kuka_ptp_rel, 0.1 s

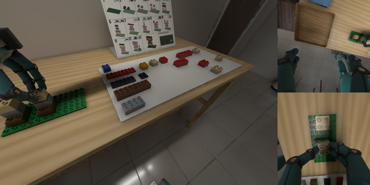R joints 102 25 -89 83 89 -72 92, 464 53 832, 3 2 -100, 98 -21 2, 25, tips 0 -20 145, 12 22 146, -12 22 147. L joints 107 94 -68 96 -71 106 -60, 441 400 1124, 0 0 -100, 0 -100 0, 126, tips 0 75 145, 12 -74 147, -12 -74 147. Torso joints 454. Base. Head -39 46. Camera 169 -51 999, 54 -44 -72, -63 -78 0

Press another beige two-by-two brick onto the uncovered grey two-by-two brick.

R: PTP_REL {A1 -0.30, A2 -0.10, A3 -0.14, A4 -0.12, A5 -0.26, A6 0.21, A7 -0.02}
R: GRIP(10.5)
L: PTP_REL {A1 0.00, A2 -0.05, A3 -0.01, A4 -0.06, A5 -0.02, A6 0.01, A7 -0.02}
